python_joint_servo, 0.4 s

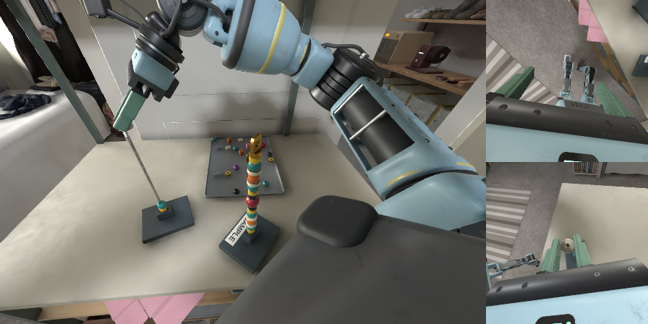R joints 134 43 -79 96 -63 69 -18, 539 -95 317, 18 66 -73, 96 -27 0, 24. L joints 154 47 -85 127 129 -99 84, 318 181 287, 0 0 -100, 0 -100 0, 110. Torso joints 389. Base. Head -43 40. Camera 183 -57 461, 56 -52 -65, -68 -73 0
right.servo_j([2.333, 0.742, -1.370, 1.672, -1.101, 1.207, -0.307])
right.gripper.move(0.024)
left.servo_j([2.694, 0.828, -1.481, 2.223, 2.255, -1.732, 1.472])
left.gripper.move(0.110)
torso.move(0.389)
base.move(0.000, 0.000, 0.000)
head.move(-0.747, 0.704)

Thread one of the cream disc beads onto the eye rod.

right.servo_j([2.306, 0.745, -1.380, 1.700, -1.127, 1.174, -0.299])
right.gripper.move(0.019)
head.move(-0.744, 0.704)
